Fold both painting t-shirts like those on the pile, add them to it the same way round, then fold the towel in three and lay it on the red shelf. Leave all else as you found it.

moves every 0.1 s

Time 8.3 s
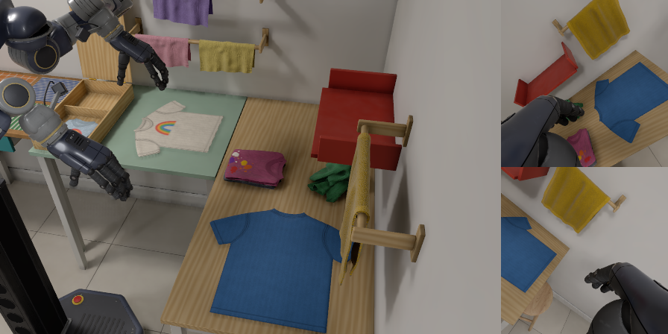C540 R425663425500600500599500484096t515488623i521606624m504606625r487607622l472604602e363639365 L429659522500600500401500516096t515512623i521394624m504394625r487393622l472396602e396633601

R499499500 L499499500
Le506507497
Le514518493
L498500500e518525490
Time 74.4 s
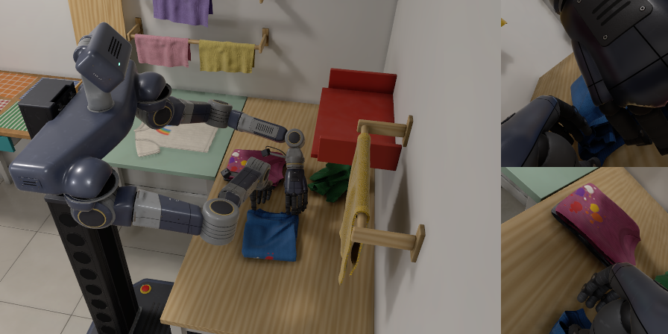C540 R505786538498599485513515598030t515524624i521570626m504570625r487570622l472572609e482714447 L535787534500599486502514599030t515476625i521431625m504431625r488430622l472429609e471735601

R500500507507500499500 L499499507507500500500
R499500504506501499500 L499500506506500500500
R497498501505502499500 L499498504503499500500
R496496500503502500500 L499496503501498500500
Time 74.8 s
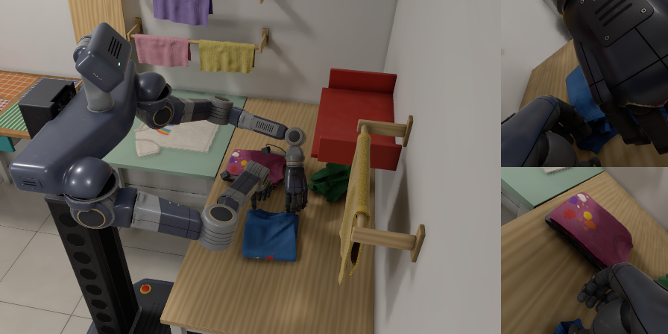C540 R506786540500600494514506599030t515524624i521570626m504570625r487570622l472572609e481717445 L536787537500600494501506600030t515476625i521431625m504431625r488430622l472429609e472732602

R496494499502503500500 L498494503500497499500
R495490499502503499500 L498492503499496499500
R494487498501503499500 L497489503499497500500
R493485497501503500500e502488494 L497486502499497500500
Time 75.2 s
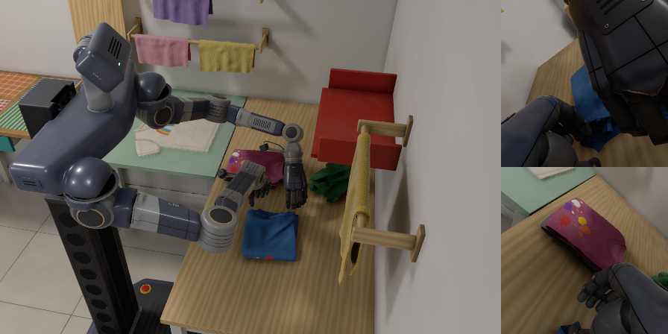C540 R504783540500600497518503598030t515524624i521570626m504570625r487570622l472572609e481715442 L535784539501600493497507600030t515476625i521431625m504431625r488430622l472429609e469732604

R492483496502504500500 L497485502499497500500
R491480495502504500500 L497484502499497500500e498492506
R491479494501503500500 L497482501499496500500
R491481494501502500500 L496483500
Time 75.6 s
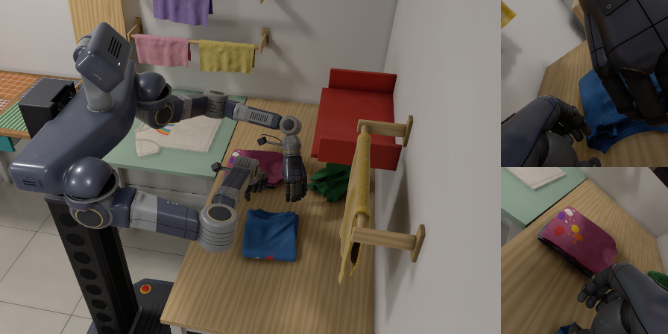C540 R501774539500600499524501597030t515524624i521570626m504570625r487570622l472572609e482709438 L534777540501600491491509599030t515476625i521431625m504431625r488430622l472429609e468729607

R494490496 L497490500500499500500
R497497498500501500500
hold
hold
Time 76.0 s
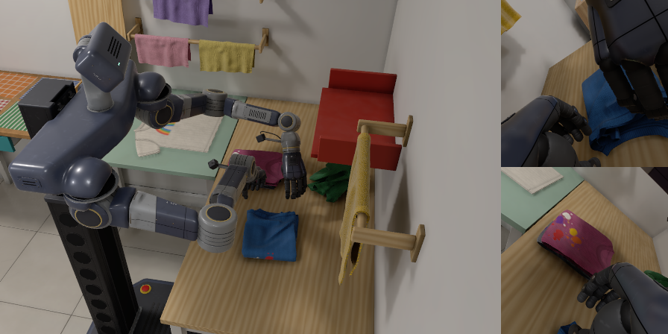C540 R499772538500600500525500597030t515524624i521570626m504570625r487570622l472572609e482707436 L534774540501600491490509599030t515476625i521431625m504431625r488430622l472429609e467728608

R496498491500502500500t500494500i500506500m500506500r500506500l500506500 L498499495t500505500i500495500m500495500r500495500l500495500
R492496483500504500500t500492500i500508500m500508500r500508500l500507500 L498498492t500508500i500492500m500492500r500492500l500492500
R490495479500505500500l500507500e497490482 L497498490501501500500
R490495478500505500500 L497498490
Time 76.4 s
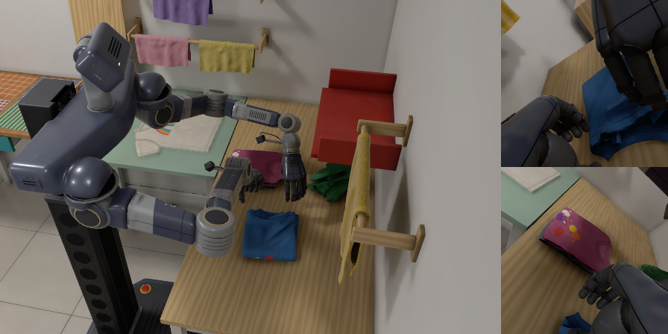C540 R497771532500600500530500595044t515518624i521577626m504577625r487577622l472579609e481705431 L533774538501600492491508599043t515482625i521424625m504424625r488423622l472422609e468728607

R490495476500506500500 L497498490501501500500
R489494475500506500500 L497498489
R488494473500506500500 L496498488501501500500
R488494471500507500500e489493474 L495498486501501500500e507495496
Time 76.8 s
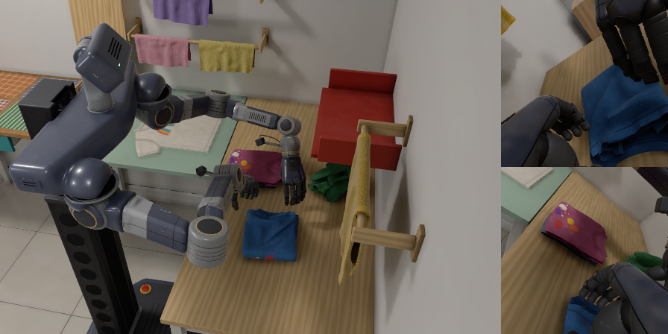C540 R492768521500600500539500592046t515517624i521577626m504578625r487578622l472580609e477702420 L532774533501600493492507599046t515483625i521423625m504423625r488422622l472421609e470728606

R489494468500508500500e487491473 L495499485501502500500
R490495466500508500500 L495499483501502500500
R490495463499509500500 L495499481501502500500
R491494461499511500500 L494499480502502500500
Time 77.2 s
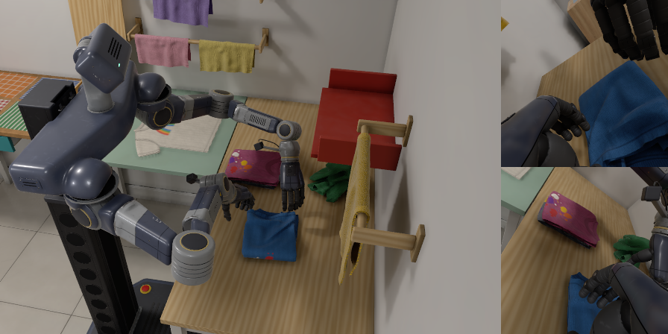C540 R488766506500600500551500586046t515517624i521577626m504578625r487578622l472580609e470700406 L531773526500600494495506600046t515483625i521423625m504423625r488422622l472421609e473727604

R492495459500513500500e473495466 L492499478502502500500
R493495458500513500500e470493468 L491499476502503500500
R492496457500514500500e466496469 L490500474503503500500
R492496457500514501500 L489501473503503499500
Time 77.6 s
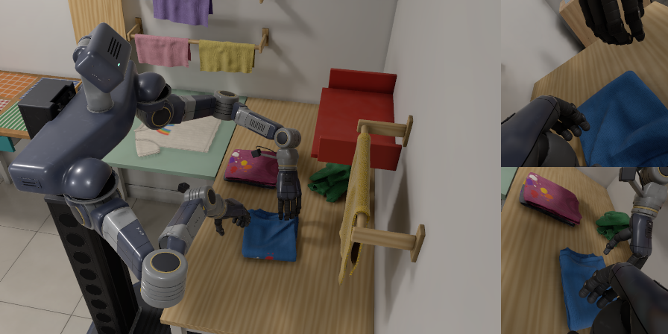C540 R485764488501600500567499574046t515517624i521577626m504578625r487578622l472580609e456698391 L527774516500600499499501600046t515483625i521423625m504423625r488422622l472421609e478725599

R492496457500514501500 L488502473502503499500e513496487
R493495458499514500500 L488502473502503500500
R493496459499514500500 L489502475502503500500
R493496461499513500500e457492483 L490502477502503500500
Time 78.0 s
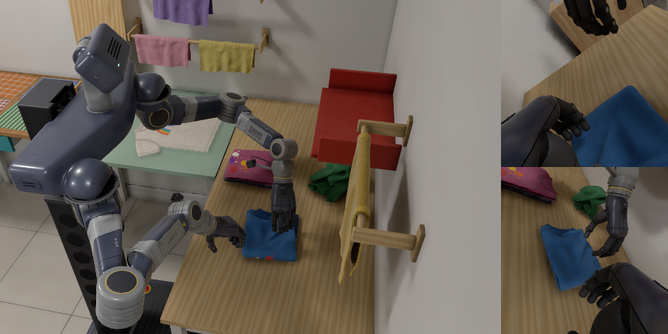C540 R482762469500600500582500557046t515517624i521577626m504578625r487578622l472580609e436696380 L522775504500600502504498600046t515483625i521423625m504423625r488422622l472421609e484724593

R493496463500512500500e457488488 L491502479502502500500
R494496465500512500500 L492503481502502500500
R495497467500511500500 L493504483502502500500
R496496469499510500500 L494505485
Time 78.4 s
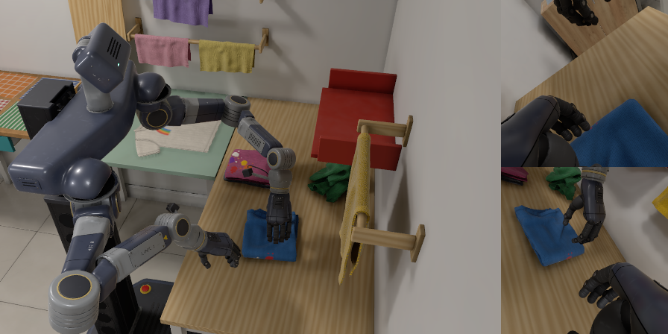C540 R479761453500600500591499541046t515517624i521577626m504578625r487578622l472580609e416692375 L519776495500600506507494600046t515483625i521423625m504423625r488422622l472421609e488723586

R497496472499510500500 L495507487501501499500
R498497474500509500500e473490501 L495509489
R499497476500508500500 L496509490501500500500
R499497477500508500500 L497508492501500500500e505499490
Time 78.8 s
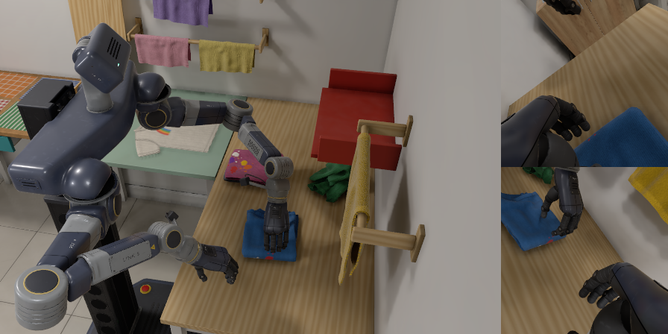C540 R479759440500600500596500528046t515517624i521577626m504578625r487578622l472580609e403688375 L517780490500600507508493599046t515483625i521423625m504423625r488422622l472421609e490724582

R499497479500508500500 L496508492501501500500
R499497481499507500500 L496508493
R499498489 L498505496
R499499497500501500500
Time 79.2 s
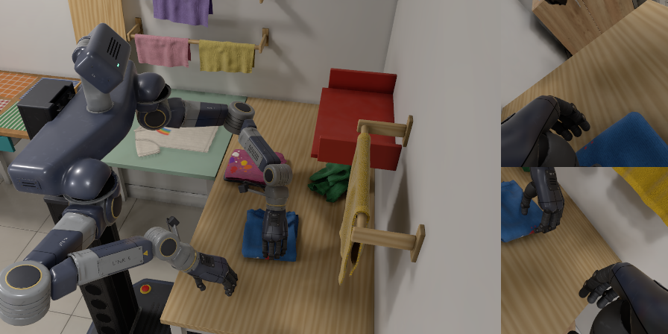C540 R478758432500600500598500519046t515517624i521577626m504578625r487578622l472580609e396686376 L516783487500600509509491599046t515483625i521423625m504423625r488422622l472421609e491725579

hold
L499499501
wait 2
R499500502
L499499502
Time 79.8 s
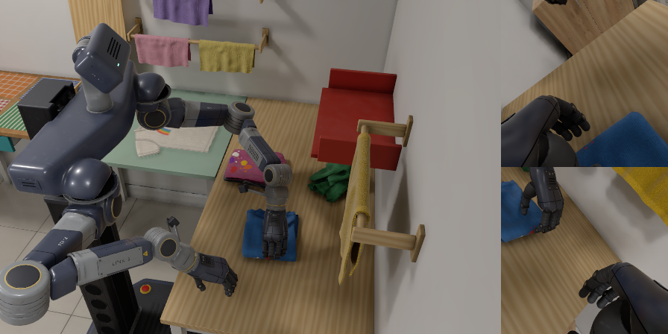C540 R478758432500600500598500519046t515517624i521577626m504578625r487578622l472580609e396686376 L516783487500600508509492599046t515483625i521423625m504423625r488422622l472421609e491725579

hold
hold
hold
L499504500501500499500
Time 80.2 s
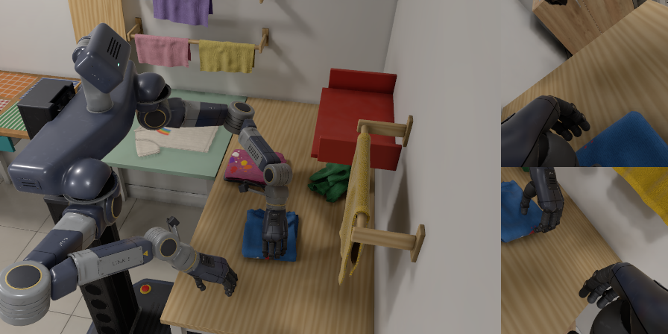C540 R478758433500600500598500519046t515517624i521577626m504578625r487578622l472580609e396686376 L516783487501600509509491599046t515483625i521423625m504423625r488422622l472421609e491725579

L499509500
L499512500502500500500
L499513500502500500500
L498512500502500500500
